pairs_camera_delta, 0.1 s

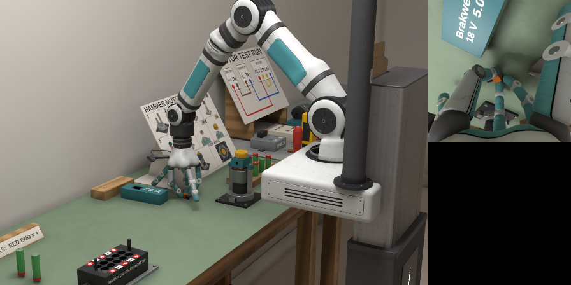R -94 158 2092, 3 98 21, 78 -15 60, 14, tips 0 -14 147, 113 -37 129, 9 12 147, -9 13 147, -112 -36 129. Base. Camera 1594, 0 -96 -27

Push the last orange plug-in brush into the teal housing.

position x=+0 y=+0 z=+0 grip=-5 thumb thumb_x=+0 thumb_y=+0 thumb_z=-1 index index_x=+0 index_y=+0 index_z=+0 middle middle_x=-3 middle_y=-4 middle_z=+0 ring ring_x=+0 ring_y=+0 ring_z=-1 little little_x=+0 little_y=+0 little_z=+0 | base forward=+0 left=+0 turn_left=+0.0
